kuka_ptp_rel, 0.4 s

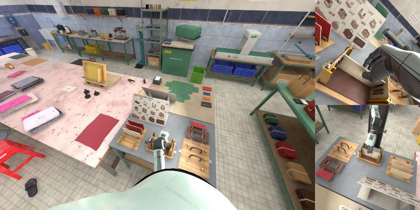R joints -25 -8 105 -17 -58 25, 516 163 118, 9 -1 -100, 99 7 9, 13, tips 20 40 149, 31 72 150, 8 73 150, -13 49 76. Torso joints 835. Base. Head 23 46. Camera 104 32 1009, 64 27 -72, 39 -92 0

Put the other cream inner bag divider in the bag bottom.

PTP_REL {A1 -1.07, A2 0.73, A3 5.75, A4 0.31, A5 -6.52, A6 -1.05}
GRIP(15.0)
SET_index({index_x 0.0, index_y 1.6, index_z 0.0})
SET_ring({ring_x 0.0, ring_y -0.1, ring_z 2.1})
